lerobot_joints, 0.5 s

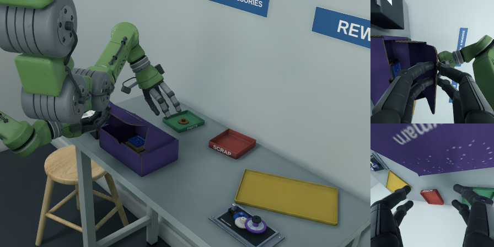R joints -38 15 44 43 101 128 88, 558 11 946, 30 -44 -85, 28 89 -36, 85, tips 18 -51 146, 18 51 147, -18 51 146, -18 -51 147. L joints -72 -40 10 110 60 89 74, 374 79 975, 100 4 2, -2 0 100, 0, tips 18 10 146, 18 -3 145, -18 -3 145, -18 11 146. Torso joints 763. Base. Camera -231 -930 1581, 59 64 -48, 75 -66 5
{"right_j1.pos": -38.4, "right_j2.pos": 15.0, "right_j3.pos": 43.8, "right_j4.pos": 43.4, "right_j5.pos": 101.3, "right_j6.pos": 128.1, "right_j7.pos": 88.4, "right_grip.pos": 68, "right_thumb_x.pos": 18.3, "right_thumb_y.pos": -50.8, "right_thumb_z.pos": 146.4, "right_index_x.pos": 18.4, "right_index_y.pos": 50.7, "right_index_z.pos": 146.6, "right_middle_x.pos": -18.4, "right_middle_y.pos": 50.7, "right_middle_z.pos": 146.3, "right_ring_x.pos": -18.4, "right_ring_y.pos": -50.6, "right_ring_z.pos": 146.8, "left_j1.pos": -72.2, "left_j2.pos": -39.8, "left_j3.pos": 10.4, "left_j4.pos": 109.9, "left_j5.pos": 59.6, "left_j6.pos": 89.5, "left_j7.pos": 73.7, "left_grip.pos": 0, "left_thumb_x.pos": 18.3, "left_thumb_y.pos": 10.3, "left_thumb_z.pos": 146.1, "left_index_x.pos": 18.4, "left_index_y.pos": -3.5, "left_index_z.pos": 145.3, "left_middle_x.pos": -18.4, "left_middle_y.pos": -3.4, "left_middle_z.pos": 144.5, "left_ring_x.pos": -18.4, "left_ring_y.pos": 10.6, "left_ring_z.pos": 145.7, "t1.pos": 762.8, "forward.pos": 0.0, "left.pos": 0.0, "turn_left.pos": 0.0}

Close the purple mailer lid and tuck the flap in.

{"right_j1.pos": -39.6, "right_j2.pos": 28.0, "right_j3.pos": 29.7, "right_j4.pos": 34.6, "right_j5.pos": 105.5, "right_j6.pos": 125.1, "right_j7.pos": 98.1, "right_grip.pos": 68, "right_thumb_x.pos": 18.3, "right_thumb_y.pos": -51.2, "right_thumb_z.pos": 146.4, "right_index_x.pos": 18.4, "right_index_y.pos": 51.0, "right_index_z.pos": 146.6, "right_middle_x.pos": -18.4, "right_middle_y.pos": 51.0, "right_middle_z.pos": 146.3, "right_ring_x.pos": -18.4, "right_ring_y.pos": -51.0, "right_ring_z.pos": 146.7, "left_j1.pos": -72.2, "left_j2.pos": -39.4, "left_j3.pos": 10.1, "left_j4.pos": 109.2, "left_j5.pos": 58.5, "left_j6.pos": 89.8, "left_j7.pos": 74.4, "left_grip.pos": 0, "left_thumb_x.pos": 18.3, "left_thumb_y.pos": -7.9, "left_thumb_z.pos": 136.5, "left_index_x.pos": 18.4, "left_index_y.pos": 18.3, "left_index_z.pos": 132.6, "left_middle_x.pos": -18.4, "left_middle_y.pos": 14.4, "left_middle_z.pos": 134.7, "left_ring_x.pos": -18.4, "left_ring_y.pos": -11.9, "left_ring_z.pos": 133.6, "t1.pos": 762.9, "forward.pos": 0.0, "left.pos": 0.0, "turn_left.pos": 0.0}
